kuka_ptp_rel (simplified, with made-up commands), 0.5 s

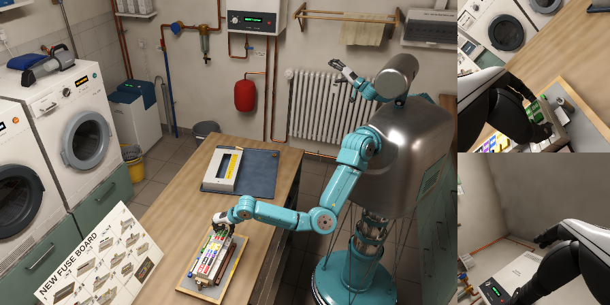R joints 38 61 -35 135 -29 -50 63, 529 -257 1294, 97 -11 -22, 25 32 91, 96, tips 15 -12 123, 21 106 124, 4 106 125. L joints -12 42 51 84 48 -68 -12, 299 695 936, 2 -1 -100, -86 -50 -1, 25, tips 15 -18 124, 16 -76 125, 5 -40 64. Torso joints 387. Base. Camera -467 1245 2014, 64 -50 -58, -63 -78 -3

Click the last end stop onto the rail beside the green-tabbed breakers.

R: PTP_REL {A1 0.21, A2 -0.22, A3 -0.17, A4 -0.08, A5 0.09, A6 -0.05, A7 -0.26}
L: PTP_REL {A1 -2.65, A2 0.88, A3 -9.77, A4 22.99, A5 -26.90, A6 -15.71, A7 28.04}
L: GRIP(35.7)
L: SET_thumb({thumb_x 0.5, thumb_y 7.3, thumb_z 0.1})
L: SET_index({index_x -0.2, index_y -7.8, index_z 0.3})
L: SET_middle({middle_x 1.1, middle_y -1.0, middle_z 6.7})
